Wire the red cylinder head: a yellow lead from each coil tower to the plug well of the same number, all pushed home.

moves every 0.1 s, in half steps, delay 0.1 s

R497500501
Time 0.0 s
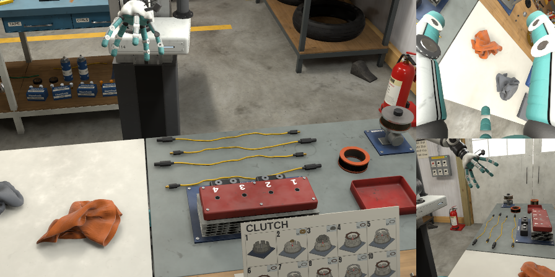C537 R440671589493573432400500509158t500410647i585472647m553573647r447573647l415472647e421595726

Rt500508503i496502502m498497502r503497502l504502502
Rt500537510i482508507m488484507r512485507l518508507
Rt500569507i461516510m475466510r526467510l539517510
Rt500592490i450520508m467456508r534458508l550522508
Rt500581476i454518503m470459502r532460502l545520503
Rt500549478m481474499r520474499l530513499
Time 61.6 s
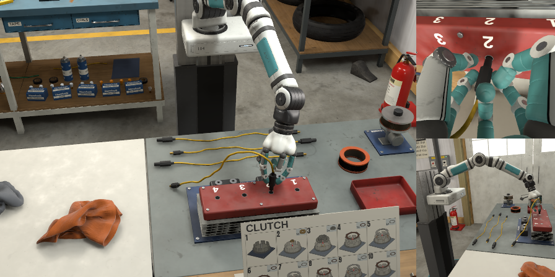C537 R549749526484592464569484429029t500469646i526492608m510513650r512483593l484492651e527649636

R497500501
R497502498
R496506495
R496508495
R497508498
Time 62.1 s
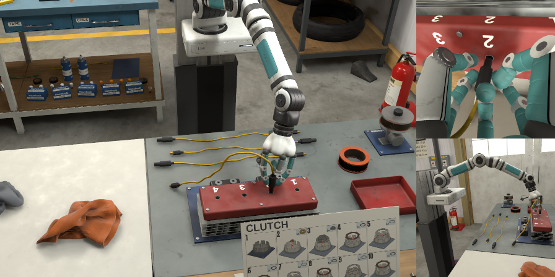C537 R549750525484592463569484429029t500469646i526492608m510513650r512483593l484492651e527651636

R499506502
R498504503
R498502503
hold
hold
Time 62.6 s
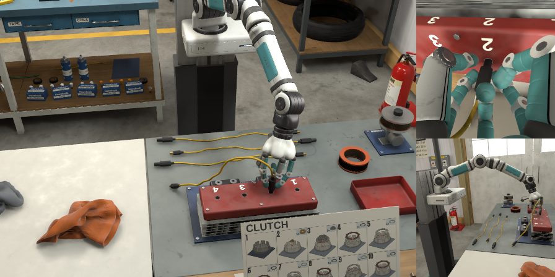C537 R549753525484592463569484429029t500469646i526492608m510513650r512483593l484492651e527652635

hold
hold
R498500503
R497504505
R498508506
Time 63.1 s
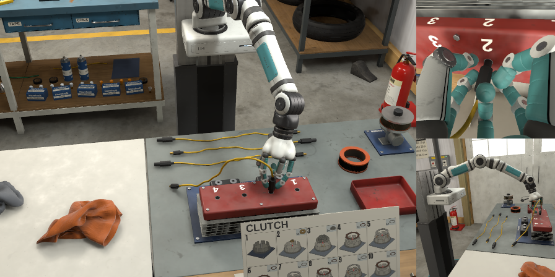C537 R549753525484592463569484429029t500469646i526492608m510513650r512483593l484492651e527652635

R498510506
R497510505
R496512502
R496514502
R496514502
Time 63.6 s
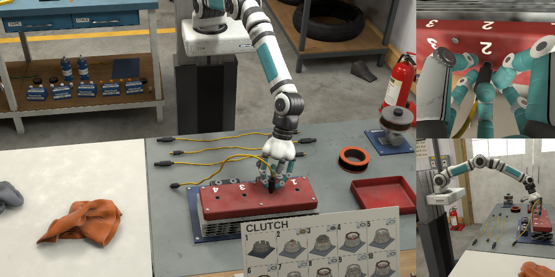C537 R549754525484591463569483429029t500469646i526492608m509513650r512483593l484492651e527652635

hold
hold
hold
hold
hold
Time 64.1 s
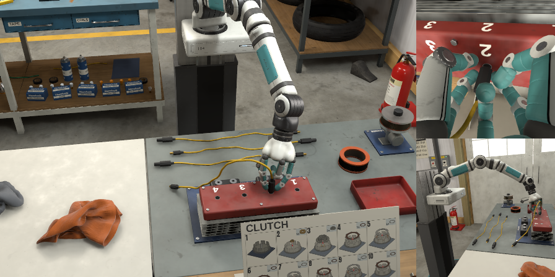C537 R549755525484592463569483429029t500469646i526492608m509513650r512483593l484492651e527653635

Rm500501499l499500500
Rm506509500l494500499
Rm507509500l489499500
Rm507508500l489500500
Rm503503499l496500499
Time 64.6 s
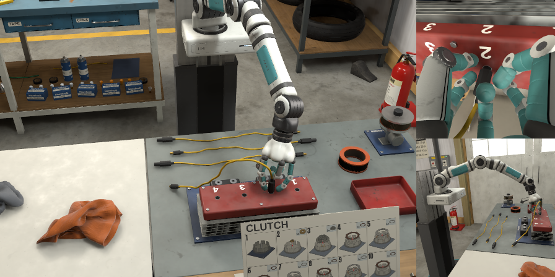C537 R549756525484592464569484429034t500469646i526492608m514520649r512483593l478491651e527653635

Rm500499498l501501497
Rl504501497
Rl502501497
Rm499499499
hold
Rm500500499
hold
R497496501498500499500
R497488501490502493500
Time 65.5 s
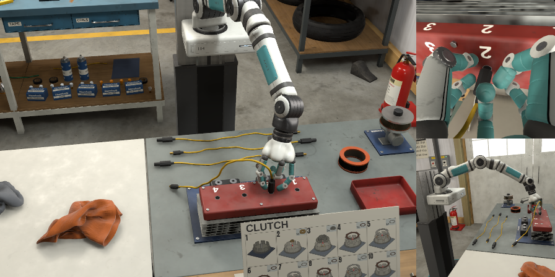C537 R549756525484592463569484429034t500469646i526492608m514519647r512483593l477493647e527653635

R494480501481504490500
R493476503476506486500
R493478503477506485500
R496480502477506485500
R497482501476506486500
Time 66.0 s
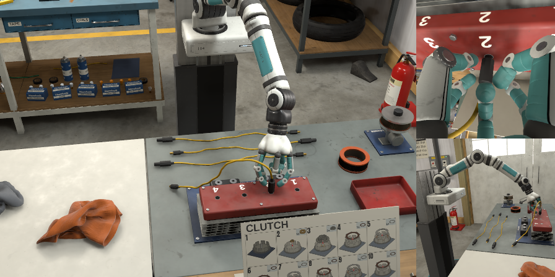C537 R548751525492585448562463431035t500469646i526492608m514520647r512483593l477493647e525643638

R496482502479506488500
R496482502483504489500
R497486501490502493500
hold
hold
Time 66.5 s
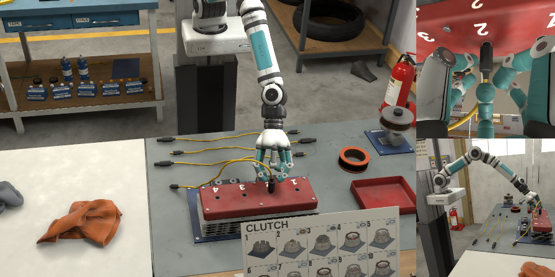C537 R548747524497577436556448435035t500469646i526492608m514520647r512483593l477493647e523637641

hold
Rm494492500l510503500
Rm494491500
Rm494491500l510503500
Rm493490498l513504497
Rm493491497
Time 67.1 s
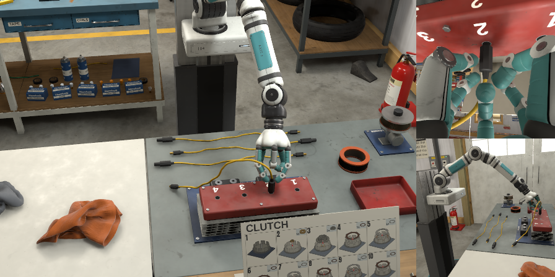C537 R548747524497577436556448435029t500469646i526492608m510513647r512483593l485495647e523637641

hold
Rm492491495l511504495
Rm489487491l516506491
R498500503m488486490l518507488
Rm486485487l520509485
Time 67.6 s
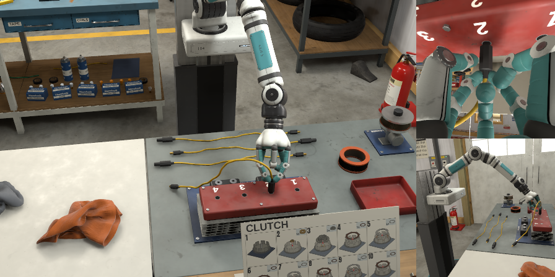C537 R548747524497577436556448435025t500469646i526492608m507508647r512483593l490496647e523637641

Rm484485485
Rm483485485l519511485
hold
R497506505
R496520509
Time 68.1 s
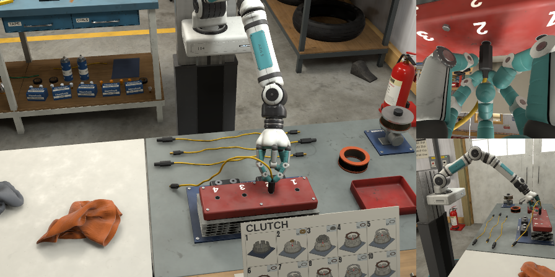C537 R548747524497576436556448436025t500469646i526492608m506507647r512483593l491496647e524637642

R496534514
R496546517
R496556517m499488494l513498494
R495564518m502479490l522494490
R493560517m500473486
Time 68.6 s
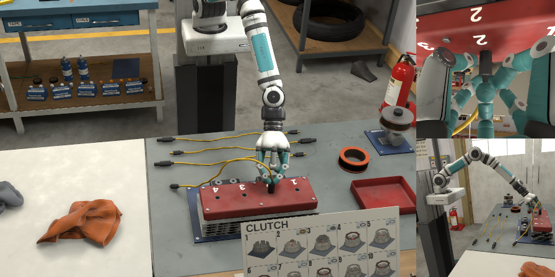C537 R548751526497575434556447437029t500469646i526492608m500515647r512483593l485504647e524639641

R493558517m500471486
hold
hold
hold
hold
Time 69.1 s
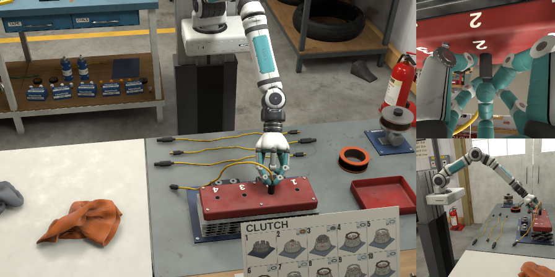C537 R548752526497574433556445438030t500469646i526492608m499517647r512483593l484506647e525639640

hold
R494536508
R494518501
R496500495
R496490495
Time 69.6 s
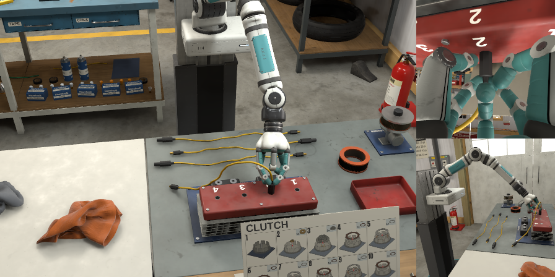C537 R548751526497574433556446437028t500469646i526492608m501515647r512483593l486504647e524639641

R497492501m495478486
Rm493481486l517502490
Rm492482486
Rm492481486l516504490
Rm493480485l517503490
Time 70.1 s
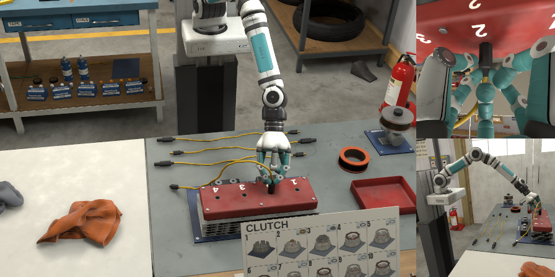C537 R548749523497576435556448436025t500469646i526492608m510504646r512483593l494493646e524639641

Rm493479485l517502489
Rm504503499l493497500
Rm505510501l489498501
Rm504510501l489499501
Rm503511500l489499500
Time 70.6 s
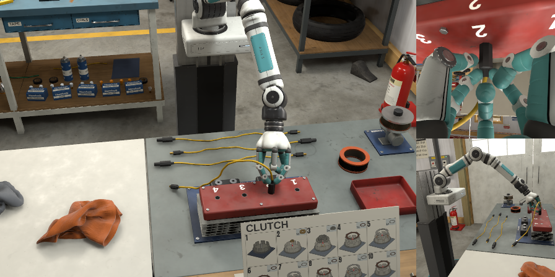C537 R548749524497576436556448436027t500469646i526492608m512505645r512483593l491491646e524638641

Rm504510500l489499500
Rm502508500l492500500
Rm501505501l495501501
Rm499502501
Rl500502500
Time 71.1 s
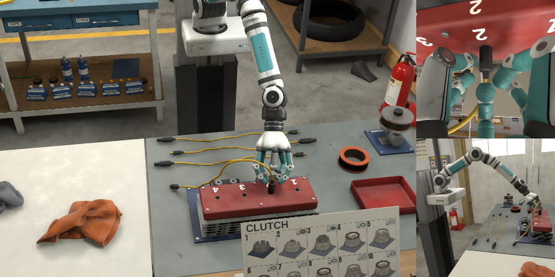C537 R548749524497577436556448435035t500469646i526492608m516519646r512483593l477491647e524638641

Rm499500500
Rm499500500
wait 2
R496494524
R497492548501500503500
R490488573507498512500
R479488589516498523500
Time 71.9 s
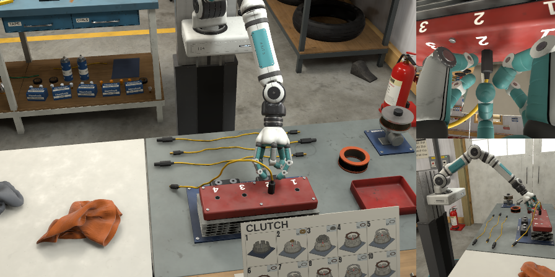C537 R548748531496577436557450435035t500469646i526492608m515520646r512483593l477492647e524635643

R462492590526494529500
R447500583536490533500
R431506564541488532500
R420510548543486529500
R407514532546482521500
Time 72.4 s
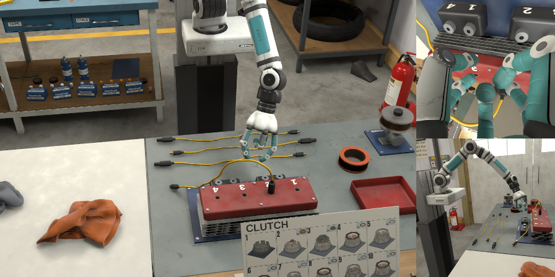C537 R534748552477588459572487432035t500469646i526492608m515520646r512483593l477492647e523625650

R397518521548478515500
R392522510546476511500
R391526502541474508500
R391528495537472503500
R390530492535472502500
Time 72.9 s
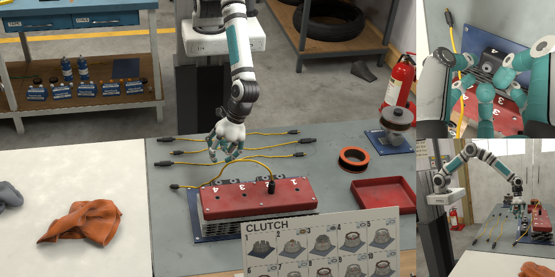C537 R506755556471595490585521452035t500469646i526492608m515520646r512483593l477492647e512631643

R392536489535472502500
R396542486533472500500
R405546487533472498500
R419550492531474497500
R445548497525480495500
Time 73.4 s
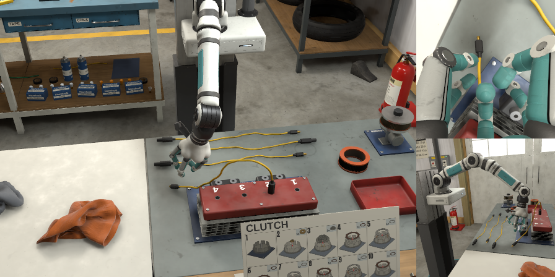C537 R479766553472595514594530485035t500469646i526492608m515520646r512483593l477492647e499649631

R468542501518486495500
R486522503
R495506504503498499500
R499498502500500500500
hold
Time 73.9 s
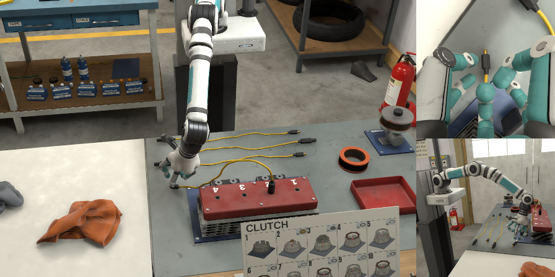C537 R472773553473594523596528496035t500469646i526492608m515520646r512483593l477492647e494663627

hold
hold
R501498503
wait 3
R497514505500496500500
R493532510502492501500
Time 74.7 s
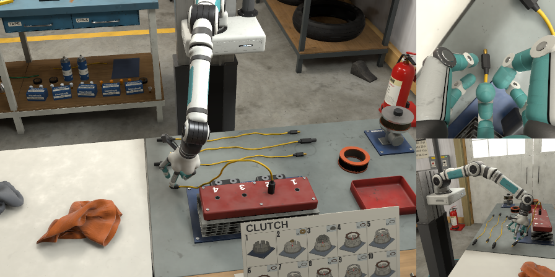C537 R472774553473594523596528496035t500469646i526492608m515520646r512483593l477492647e494664627

R489540512502492501500
R489536509499496502500
R492528509
R494520506
R495508504
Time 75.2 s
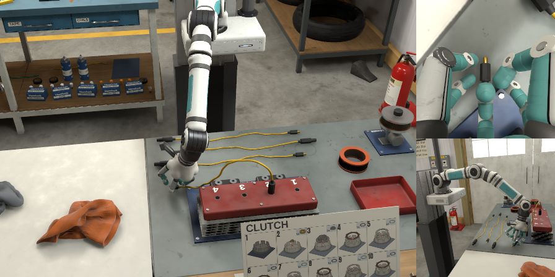C537 R470784555471593522596529501035t500469646i526492608m515520646r512483593l477492647e494668626

hold
R501498503
hold
hold
hold
Rm493492500l510503500
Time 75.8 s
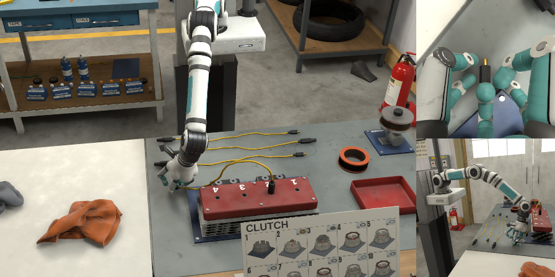C537 R470785555471593522596530501035t500469646i526492608m515520646r512483593l477492647e493669626

R499498502
Rm493491500l510503500
Rm494491499l510504499
Rm494491499l510504499
hold
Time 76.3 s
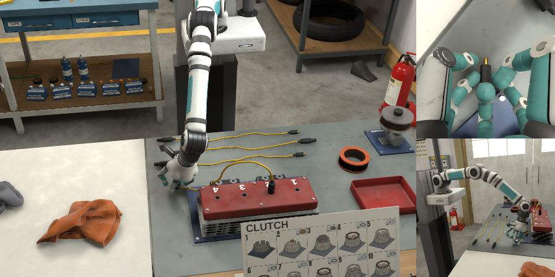C537 R470784555471593522596529501029t500469646i526492608m509512648r512483593l486495648e493669626

Rm493492498l510505498
Rm490490496l513507495
hold
hold
hold
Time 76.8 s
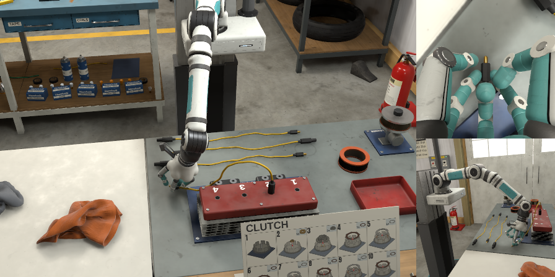C537 R470784555471593522596529501027t500469646i526492608m509510651r512483593l488495651e494668626

hold
R499486504499498497500
R504464505497496493500
R521440502494492484500
R541426503491488475500
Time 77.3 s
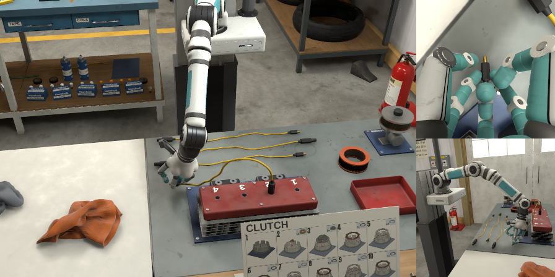C537 R471779555474595520597526502027t500469646i526492608m509510651r512483593l488495651e493664627

R561426502486486467500
R574434501485484461500
R582444499486482460500
R587452500484480458500
R591460500483482460500
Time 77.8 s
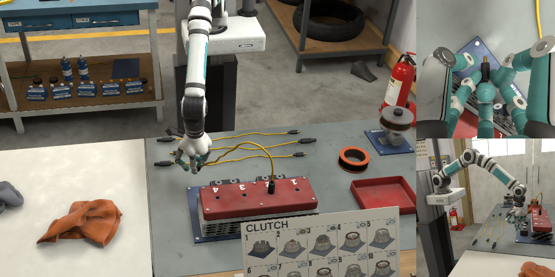C537 R491762555505600505599495516027t500469646i526492608m509510651r512483593l488495651e494643635

R592464499483482460500
R595470498484482458500
R595476498484482458500
R598486498484480458500
R600492497484480458500
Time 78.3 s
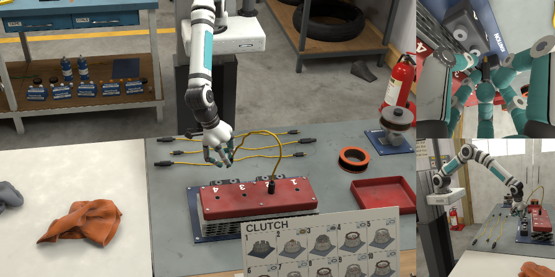C537 R518754554540591494586464535027t500469646i526492608m509510651r512483593l488495651e496635639

R596504496487484462500
R584512496488486468500
R564518497491488475500
R544518498492492483500
R522512500
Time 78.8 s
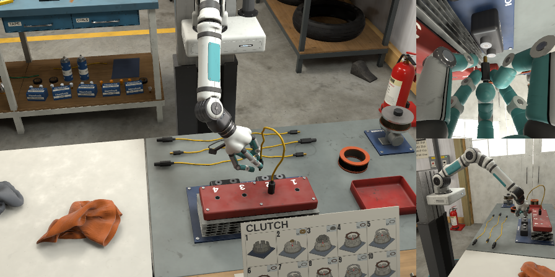C537 R540756552565576493568447551027t500469646i526492608m509510651r512483593l488495651e499641635

R505502503499500497500
hold
hold
R504510501502500504500
R512520501503500509500
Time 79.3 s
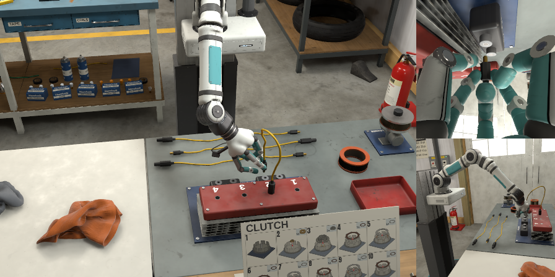C537 R542757552566574492566446552028t500469646i526492608m510510652r512483593l487494651e500643634

R511520502503500509500
R504512501503500507500
R499506502
hold
hold
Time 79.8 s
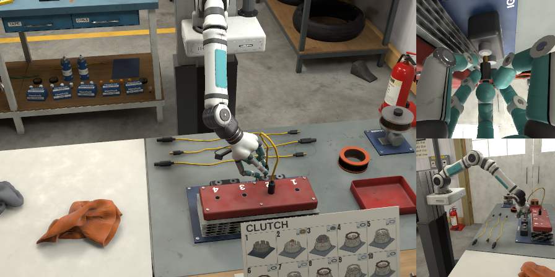C537 R544761552562578494569449550028t500469646i526492608m510511652r512483593l487494651e502645633

hold
R499498502
hold
R501500503
R503504502
R504508501
R504508501
R503506499
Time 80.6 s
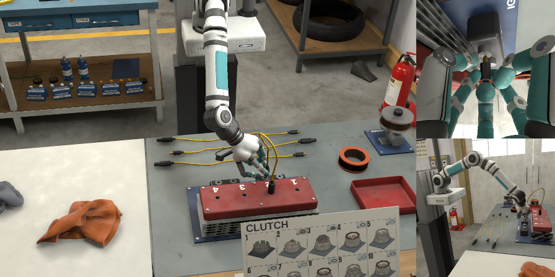C537 R545763552562578494569448550028t500469646i526492608m510511652r512483593l487494651e502646633

R499508502
R498510503
hold
hold
hold
